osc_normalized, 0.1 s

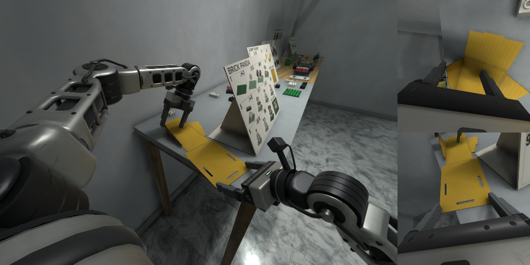R 373 126 18, 21 79 -58, 97 -25 0, 110. L 431 440 35, -44 12 -89, 86 -23 -45, 80. Base. Head 38 36. Camera 109 53 345, 64 50 -58, 61 -79 0

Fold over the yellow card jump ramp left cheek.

[0.000, 0.000, 0.000, 0.000, 0.000, 0.000, -1.00, 0.000, 0.000, 0.000, 0.002, 0.005, 0.000, -0.40, 0.000, 0.000, 0.000, 0.000, 0.000]
